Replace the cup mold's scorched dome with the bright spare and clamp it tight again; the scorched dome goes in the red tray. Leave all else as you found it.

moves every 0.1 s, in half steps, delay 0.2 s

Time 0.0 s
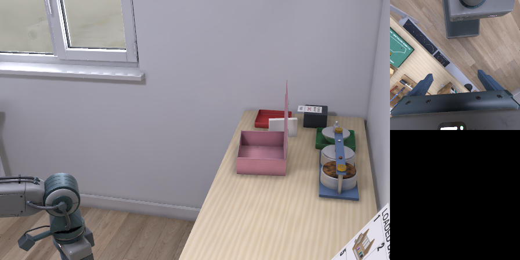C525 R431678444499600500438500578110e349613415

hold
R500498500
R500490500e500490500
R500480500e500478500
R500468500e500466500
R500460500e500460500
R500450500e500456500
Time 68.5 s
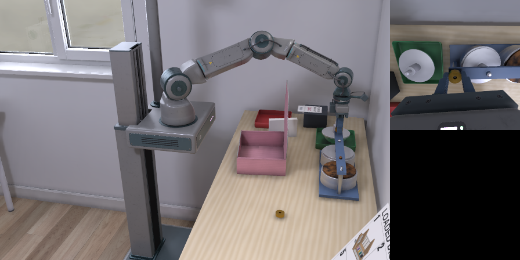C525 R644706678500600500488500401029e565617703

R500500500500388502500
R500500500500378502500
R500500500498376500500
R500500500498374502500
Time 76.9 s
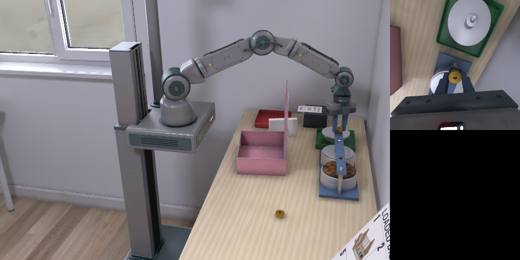C525 R644705678500600500592500538029e564612690

R502502498498376502500
R502502498498376502500
R502502498498376502500
R502502498498376502500
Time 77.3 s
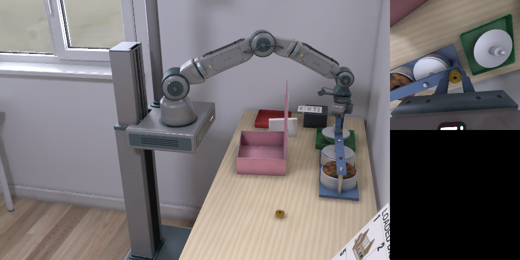C525 R644705678500600500531500595029e564611684

R502502498498376502500
R502502498498376500500
R502504498498376500500
R502504498498376500500
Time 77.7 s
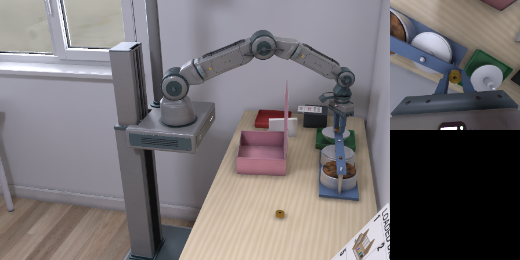C525 R644705678500600500449500586029e564611678

R502504498498376500500
R502504498498376502500
R500504498498376502500
R500504498498376502500
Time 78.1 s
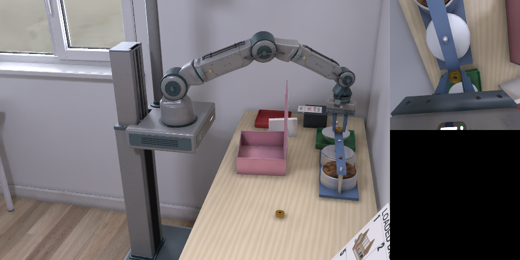C525 R644705678500600500402500518029e564611673

R500502498498376502500
R500500498498376502500
R500498498498376502500
R500496498498374502500
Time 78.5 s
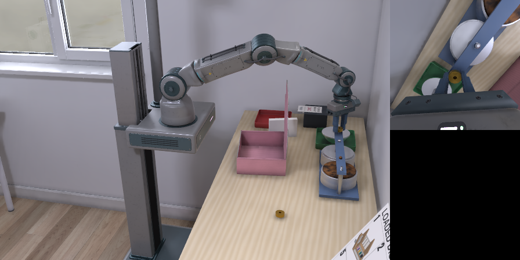C525 R644705678500600500422500437029e563613667

R500494498498374502500
R500494498498384502500
R500496498500424500500
R500498498500468500500
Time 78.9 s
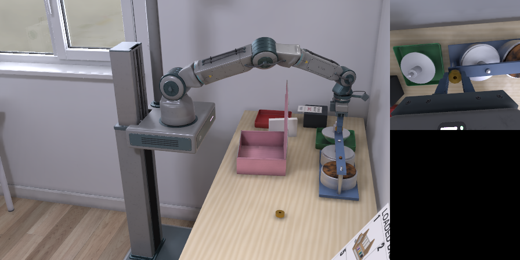C525 R644704678500600499496499400029e563615663

hold
hold
R497480496500502500500
R494464489500504500500
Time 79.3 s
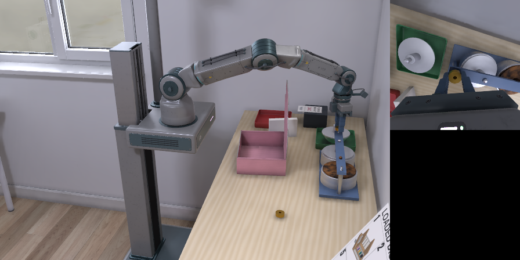C525 R644704678500600500510500401029e563615662

R481464465500510500500
R463480440500516500500
R448494415500522500500
R437500399500528500500
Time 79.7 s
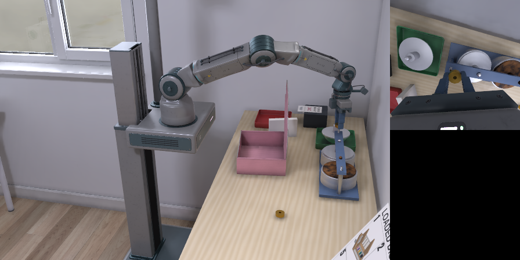C525 R641698672500600499504499400029e559609658

R429510390500532500500
R425514391500536500500
R421520393500540500500
R420522396500542500500
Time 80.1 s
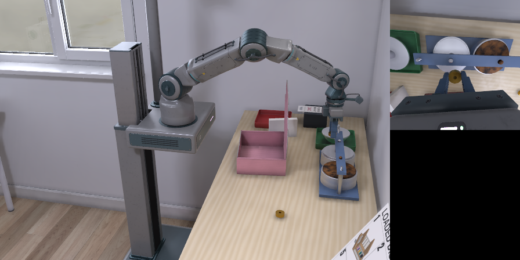C525 R628700651500600499483499401029e549601646

R418526398500544500500
R417528403500546500500
R414532405500546500500e461482467
R412536408500546500500
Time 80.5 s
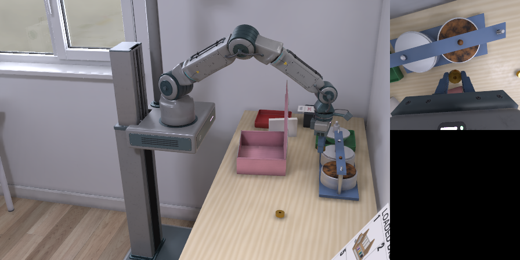C525 R611705630500600499454500411029e539595637

R408538410500544500500
R407542415500542500500
R404548419500540500500
R405554425500536500500
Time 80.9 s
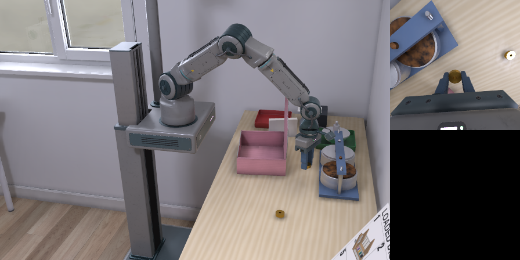C525 R594713612500600499429500430029e532594630

R409560433500532500500
R417564443500528500500
R439564461500522500500
R463560479500516500500
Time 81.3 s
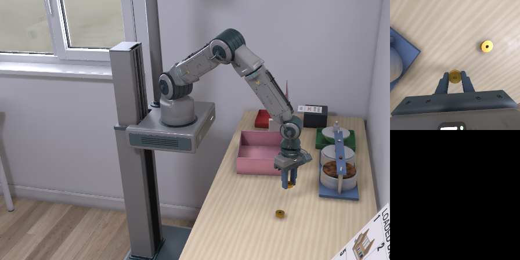C525 R576724598500600500415500448029e526597622

R484546491498510500500
R495532497
R500516500
hold
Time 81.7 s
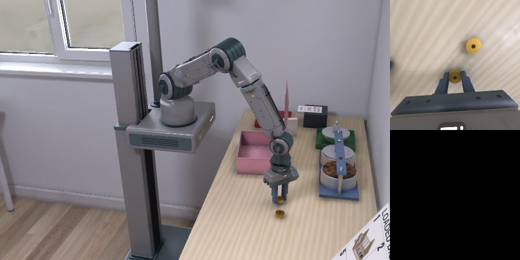C525 R571734595500600499411500455029e527603619

hold
R500504500500500502519
hold
hold
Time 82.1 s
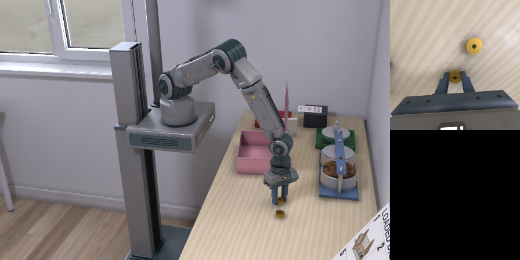C525 R571735595500600499411500455034e527603619

hold
hold
hold
R500478500
R502452502500502500500
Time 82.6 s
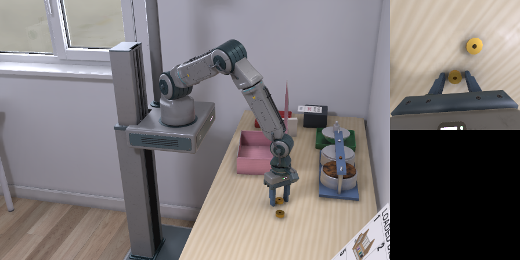C525 R571735595499600499411499455048e528603619

R518428507500508498500
R536420517502516500500
R561418530502522500500
R579420539500524500500
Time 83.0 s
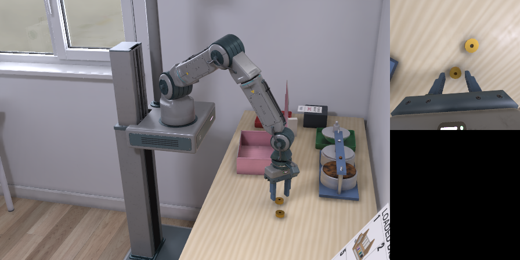C525 R573725596500600499409500458048e525596623

R591426549500526500500e538476558
R597434554500526500500
R600446561500528500500
R601454565500528500500
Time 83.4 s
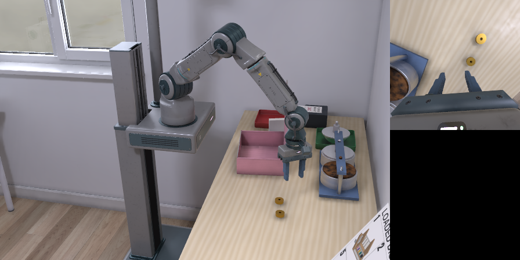C525 R588710604500600500403500475048e531591633

R600462570502530500500
R598470572502530498500
R599480578500530498500
R598488580500530498500
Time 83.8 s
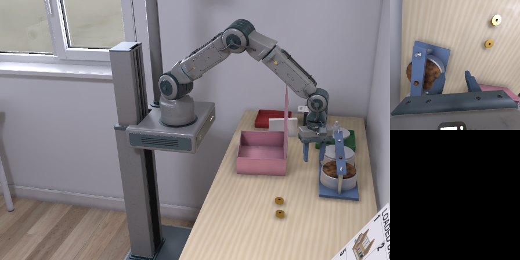C525 R608701618500600500400500495048e541593643

R592494579500530500500
R579498570500526500500
R560502557500520500500
R543504540500514498500
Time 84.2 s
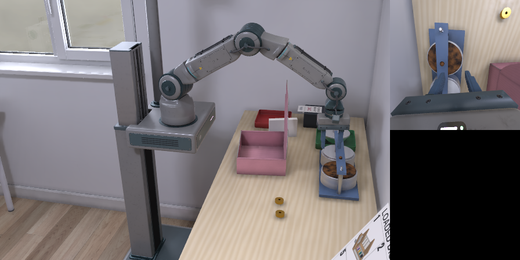C525 R627698633500600500401500515048e552600653

R522502520
hold
hold
hold
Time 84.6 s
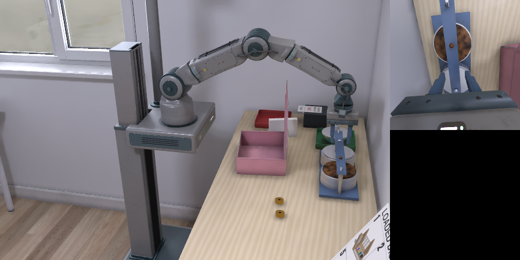C525 R635699641500600500403501524048e556604657

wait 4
R500512500
R502526500
R502538500500500502500
R502538500
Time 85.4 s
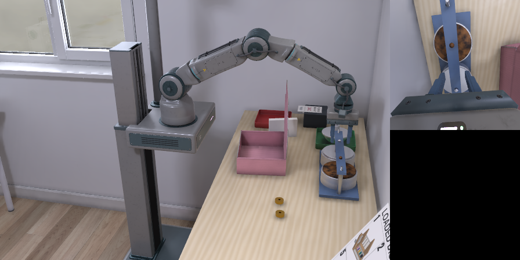C525 R634700640501600500403501523048e556605656

R502532500
R502528498
R502518498
R500508500
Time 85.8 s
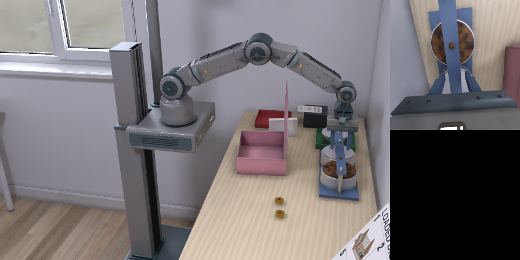C525 R635707640500600500403500523048e558609656

hold
hold
hold
R500500500500500500460
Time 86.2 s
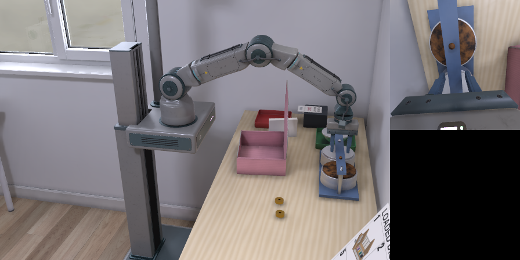C525 R635709640500600500403500523048e558610656

R500500500500500500460
R500500500500500500464
hold
hold
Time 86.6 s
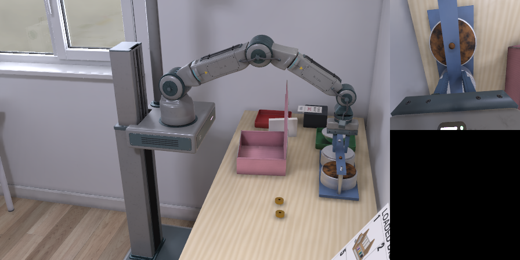C525 R635709640500600500403500523031e558610656

hold
R500482500
R500464500
R500450498
R493450495
R476462484
R453476469
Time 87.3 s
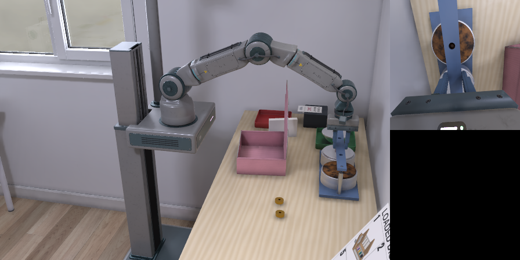C525 R635702640500600500403500523031e556605656

R428496447
R413514432
R407530421500502502500
R408540417
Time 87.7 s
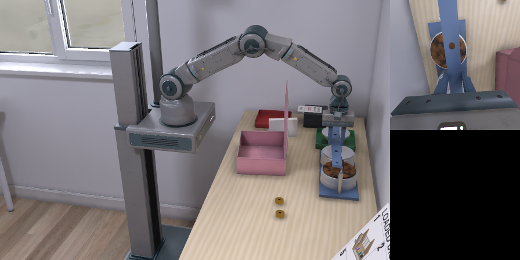C525 R625699633500600500403500523031e549597651

R414548415
R419554414
R428562415
R434572415
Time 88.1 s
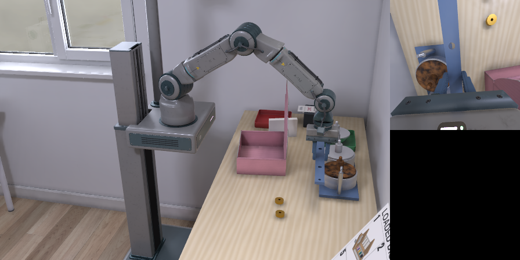C525 R607708616500600500403500524031e542596640

R442580426
R455580440e500548459
R472570463
R486556480
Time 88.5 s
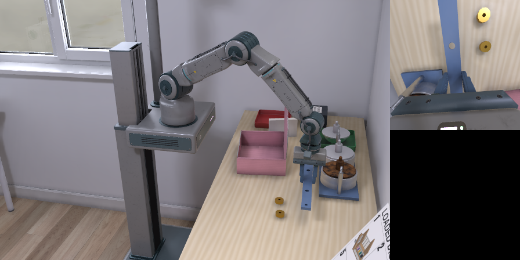C525 R594723600499600501403499524031e540604629

R494540493
R498528498
R500514500
hold
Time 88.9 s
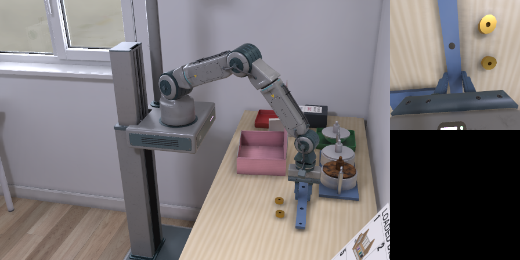C525 R592734596500600500403499524031e541611627

hold
R500502500500500500516
hold
hold
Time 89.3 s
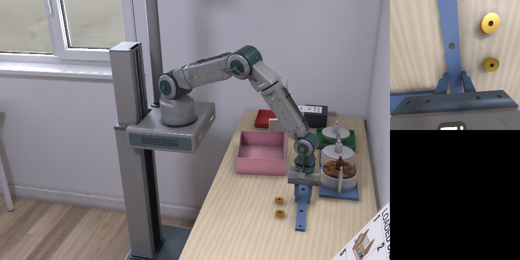C525 R592735596499600500403499524033e542611627

hold
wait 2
R500476502500502500500
R503450504500506500500
R513422514500520498500
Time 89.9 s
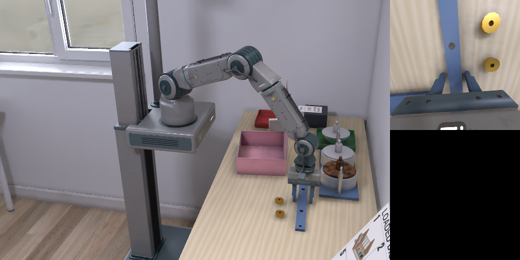C525 R592735596499600500403499524047e541610627

R526412529500538498500
R545406550500556500500
R560408563500570500500
R574416573500586500500
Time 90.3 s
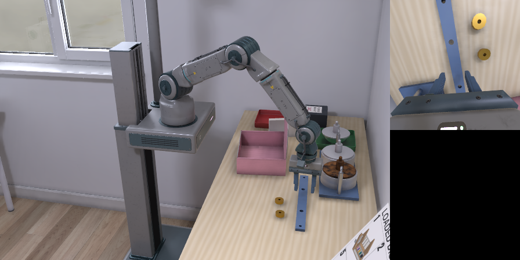C525 R595720600500600500409500541047e541599635

R582428573500600500500
R587444566502610500500
R591460557500614498500
R588478541500610498500
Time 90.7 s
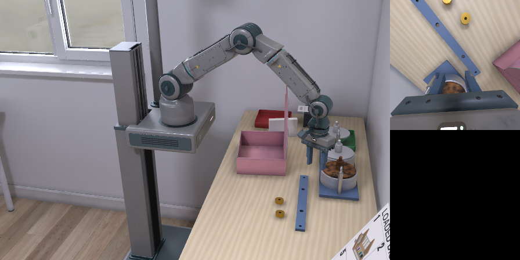C525 R610704614500600500450500586047e548595651

R582492532500600498500
R563502520500578500500
R545504511500556500500
R524502505500530498500
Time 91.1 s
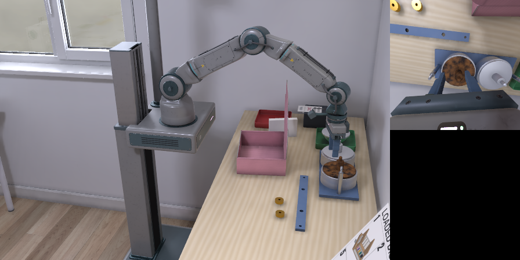C525 R627700622500600500520500598047e557604660

hold
hold
hold
hold
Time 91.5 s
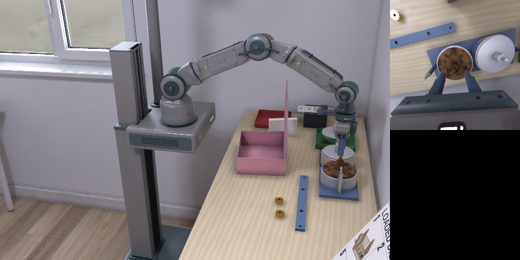C525 R631700624500600499538501593047e559607661

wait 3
R500518500
R500534498
R500546498502500502500
R500544500
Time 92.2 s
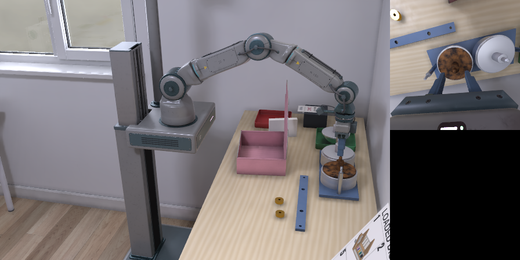C525 R631702623501600499537500593047e559608660

R498544500
R500544500
R500542498
R500536498
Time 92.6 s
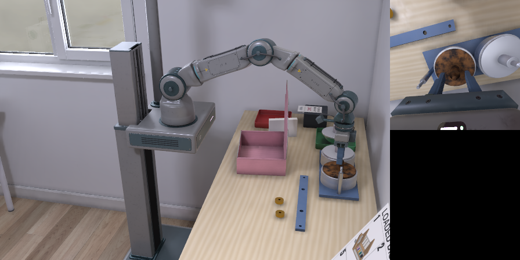C525 R631711623500600500537500593047e561614659

R500522500
hold
R500500500
hold
